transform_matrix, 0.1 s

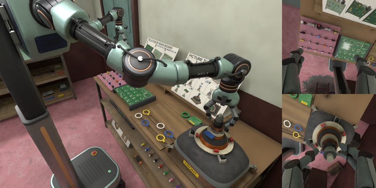R 417 -699 289, 0 -1 -100, 23 -97 0, 53, tips 0 -35 145, 12 34 146, -12 34 147. L 657 236 360, 0 0 -100, 0 -100 0, 126, tips 0 75 145, 12 -74 147, -12 -74 147. Base. Camera -139 -849 760, 56 61 -56, 72 -69 -4
right matrix: 0.973 0.230 -0.001 0.417 0.230 -0.973 -0.005 -0.699 -0.002 0.005 -1.000 0.289; gripper: 0.053; thumb: 0.000 -0.035 0.145; index: 0.012 0.034 0.146; middle: -0.012 0.034 0.147
left matrix: 1.000 0.000 -0.003 0.657 0.000 -1.000 0.002 0.236 -0.003 -0.002 -1.000 0.360; gripper: 0.126; thumb: 0.000 0.075 0.145; index: 0.012 -0.074 0.147; middle: -0.012 -0.074 0.147
base: 0.000 0.000 0.000

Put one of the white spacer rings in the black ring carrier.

right matrix: 0.936 0.352 0.003 0.417 0.352 -0.936 0.000 -0.690 0.002 0.001 -1.000 0.329; gripper: 0.054; thumb: 0.000 -0.036 0.146; index: 0.012 0.035 0.147; middle: -0.012 0.035 0.147
left matrix: 1.000 0.000 -0.002 0.656 0.000 -1.000 0.001 0.237 -0.002 -0.001 -1.000 0.360
